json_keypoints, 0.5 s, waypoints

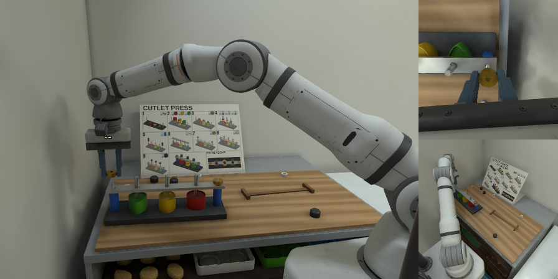R 482 567 149, -1 0 -100, 0 100 0, 28. Base. Camera -292 488 469, 93 -24 -29, -24 -97 3
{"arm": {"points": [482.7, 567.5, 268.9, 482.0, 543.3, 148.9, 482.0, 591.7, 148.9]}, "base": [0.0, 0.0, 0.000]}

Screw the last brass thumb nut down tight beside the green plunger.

{"arm": {"points": [482.1, 565.8, 239.2, 482.2, 547.4, 119.1, 482.2, 585.6, 119.3]}}
